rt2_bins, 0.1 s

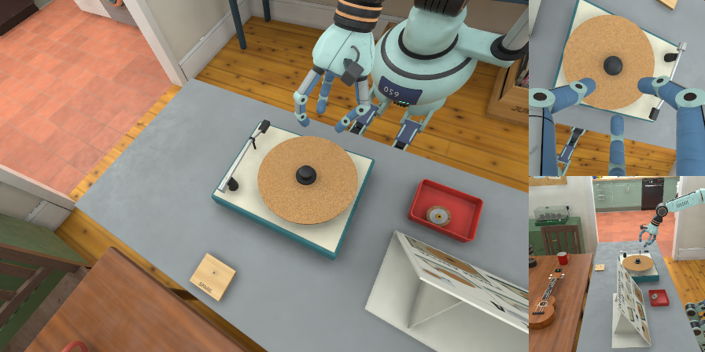R 526 -12 259, 39 -2 -92, 4 -100 3, 56, tips 0 -36 146, 31 18 146, -31 18 146. Base. Camera 801 144 625, -28 -40 -87, -63 76 -15

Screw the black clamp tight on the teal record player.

0 121 128 123 125 121 133 155 128 128 128 128 128 128 128 128 128 128 128 128
